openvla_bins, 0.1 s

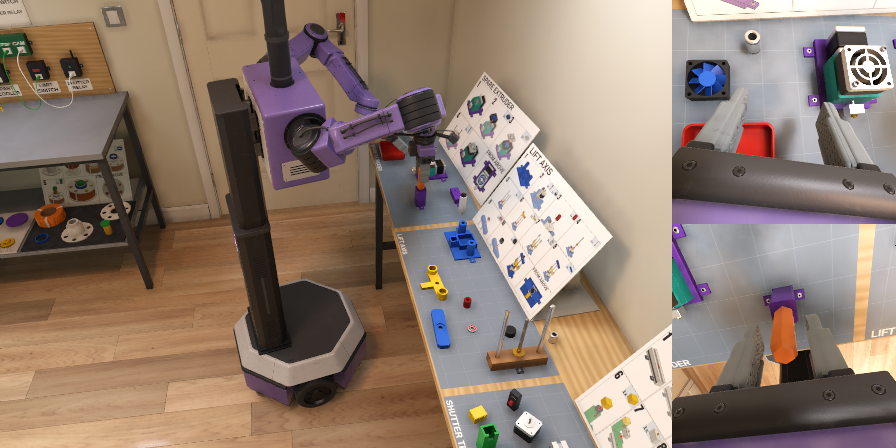R 273 -159 1727, 4 77 64, 10 63 -77, 44. L 255 -286 1956, 71 58 40, -11 64 -76, 70. Base. Camera 1119, -5 -77 -64

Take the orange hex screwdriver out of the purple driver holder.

128 131 130 128 128 128 120 128 128 128 128 128 128 189 128 128 128
